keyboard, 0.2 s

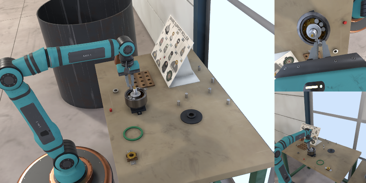R -128 928 1357, 0 100 0, -98 0 -21, 14. Base. Camera 1063, -6 59 81, 100 10 0

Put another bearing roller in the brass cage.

> x14
